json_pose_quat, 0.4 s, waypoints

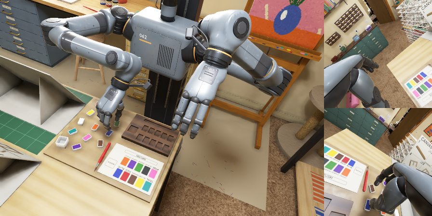R 496 18 106, 0 0 -100, 99 -17 0, 19, tips 17 22 123, 26 71 125, 6 44 74, -13 40 67. L 538 280 343, 0 0 -100, -100 0 0, 96, tips 17 13 122, 29 -106 123, 6 -107 125, -18 -107 121. Camera 949 338 742, -68 -21 -70, -42 90 14
{"right": {"position": [0.496, 0.018, 0.106], "rotation": [0.001, -0.763, -0.646, -0.001], "gripper": 0.019, "thumb": [0.017, 0.022, 0.123], "index": [0.026, 0.071, 0.125], "middle": [0.006, 0.044, 0.074], "ring": [-0.013, 0.040, 0.067]}, "left": {"position": [0.538, 0.280, 0.343], "rotation": [0.001, 0.708, -0.707, 0.000], "gripper": 0.096, "thumb": [0.017, 0.013, 0.122], "index": [0.029, -0.106, 0.123], "middle": [0.006, -0.107, 0.125], "ring": [-0.018, -0.107, 0.121]}}

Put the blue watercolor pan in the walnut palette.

{"right": {"position": [0.487, -0.002, 0.066], "rotation": [0.001, -0.772, -0.636, -0.001], "gripper": 0.022, "thumb": [0.017, 0.020, 0.124], "index": [0.026, 0.073, 0.125]}, "left": {"position": [0.538, 0.279, 0.344]}}
